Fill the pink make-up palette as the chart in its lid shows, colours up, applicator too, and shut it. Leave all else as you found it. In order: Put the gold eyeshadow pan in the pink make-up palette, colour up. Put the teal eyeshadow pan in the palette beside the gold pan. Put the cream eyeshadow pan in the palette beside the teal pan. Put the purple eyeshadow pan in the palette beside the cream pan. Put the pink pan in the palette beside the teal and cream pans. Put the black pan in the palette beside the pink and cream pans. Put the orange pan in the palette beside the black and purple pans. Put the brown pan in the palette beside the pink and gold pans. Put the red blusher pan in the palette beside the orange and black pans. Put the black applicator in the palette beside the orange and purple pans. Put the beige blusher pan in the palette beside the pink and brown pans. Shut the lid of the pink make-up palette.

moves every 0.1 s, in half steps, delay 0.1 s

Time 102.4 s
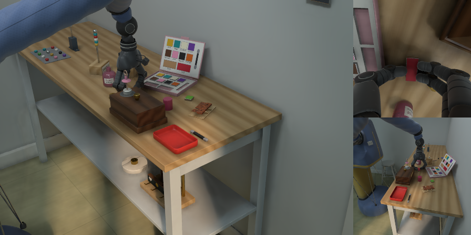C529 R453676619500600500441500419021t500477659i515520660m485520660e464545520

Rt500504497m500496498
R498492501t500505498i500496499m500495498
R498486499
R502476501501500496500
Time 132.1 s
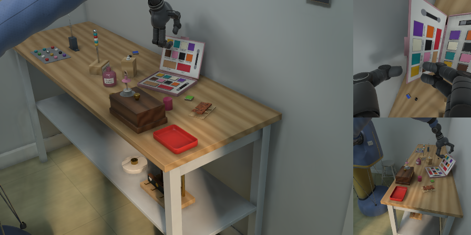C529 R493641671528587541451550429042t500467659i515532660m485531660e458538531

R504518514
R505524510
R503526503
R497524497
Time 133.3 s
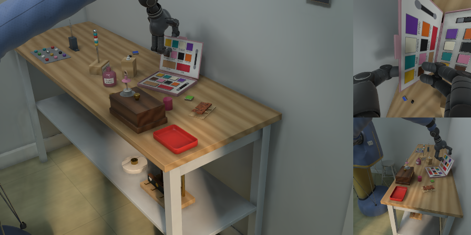C529 R490647668528587541451550429037t500470659i515530660m485529660e460540528

R467492455501500498500t500509496i500493497m500493497
R464496452502500499500t500507497i500495498m500494498
R463502449502500499500t500497502i500502502m500503502e505502447
R465510450502500499500e506504452
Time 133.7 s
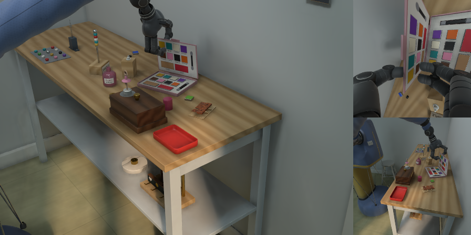C529 R484645658529586542451551429024t500477655i515524657m485522658e460538518

R464520454502500499500m500505502e506508458
R465528454
R469536457
R473542463
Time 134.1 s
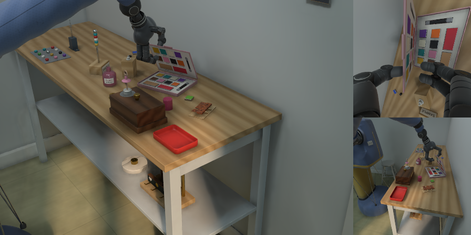C529 R477649648530585544452553430033t500471658i515527660m485527660e461539509

R476544470
R480544475
R484540483e510522495
R489536488e509520498
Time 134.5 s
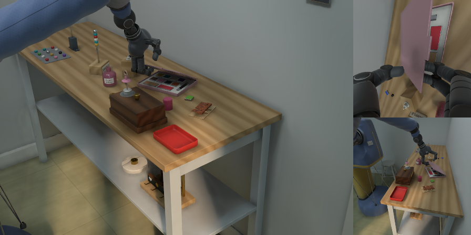C529 R472660641530585544452553430034t500471658i515528660m485527660e464544505

R490532491e509518498
R492530491
R493522494498500501500
R495516496
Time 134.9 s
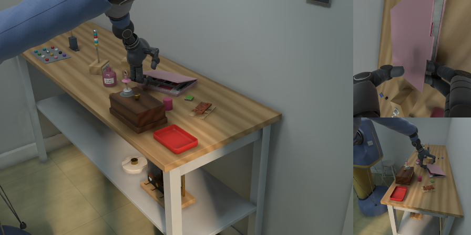C529 R471667639530585544452553430034t500471658i515528660m485527660e465547506

R492510493495500503500
R487510486495500503500
R484508483493500504500
R483508478488500507500
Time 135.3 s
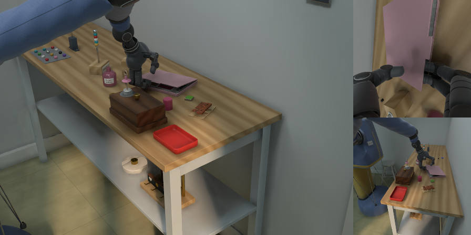C529 R470670637528586541451550429034t500471658i515528660m485527660e465548506

R476504470479500515500
R471502462471500521500
R479502473468500522500e490478541
R489506488472500519500
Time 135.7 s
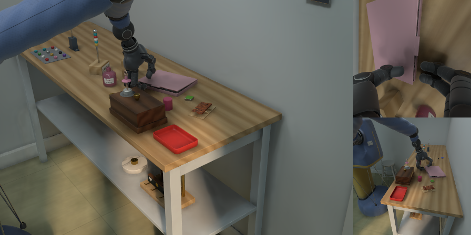C529 R465672631520593529447535423034t500471658i515528660m485527660e464545509

R496508499480500513500
R498510499488500507500
R498512499
R498516499498500501500
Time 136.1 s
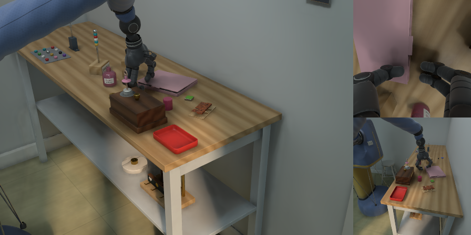C529 R464673629510598516444519419034t500471657i515528660m485527660e463543517

Rt500500502
hold
R497506497t500499503
Rt500499503
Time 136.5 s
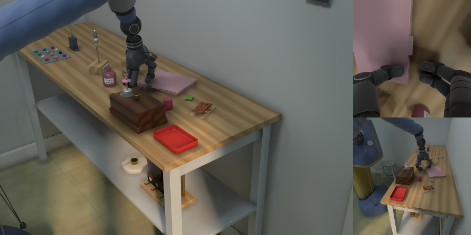C529 R464675629510598515444518419033t500472657i515528660m485527660e463543518

Rt500494504i500505500m500505500
R496498499t500487509i500513509m500513509
R498488499t500478518i500517517m500518517
R498468499502500499500t500476518i500514515m500514515
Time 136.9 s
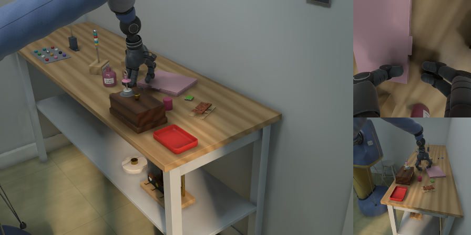C529 R464674629510598515444518419046t500467660i515535665m485535665e463543518

R498452499506500495500t500482513e491480474
R499432502510500493500t500493505e487474465
R501414504513500491500t500504500e485466452
R499412504516500488500t500502500e487472446
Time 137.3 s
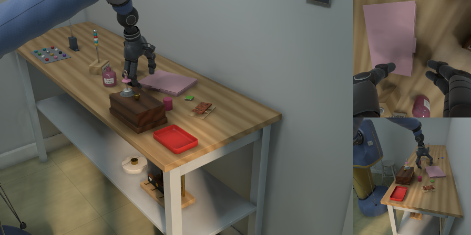C529 R464663629514597520445525420077t500447678i515546677m485546677e461539513

R499418504519500487500t500505498e487478444
R501434504516500488500t500503499e490486449
R501452504513500491500e494494463
R499474504
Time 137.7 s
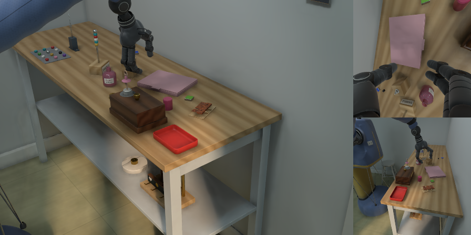C529 R465647630522592532448538424071t500452676i515546677m485546677e457533502

hold
hold
hold
hold
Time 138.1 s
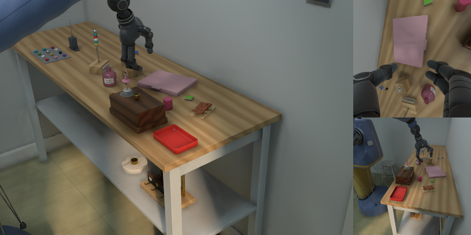C529 R465646630523592533448540425071t500453675i515546677m485546677e457532500

hold
hold
hold
hold
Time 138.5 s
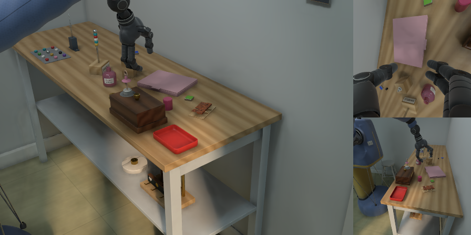C529 R465646630523592533448540425071t500453675i515546677m485546677e457532500

hold
hold
hold
hold
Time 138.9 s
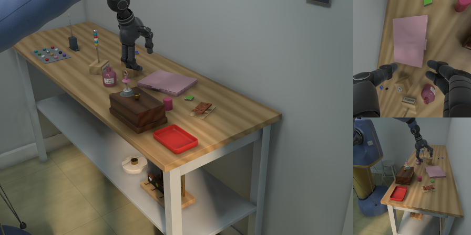C529 R465646630523592533448540425071t500453675i515546677m485546677e457532500

done
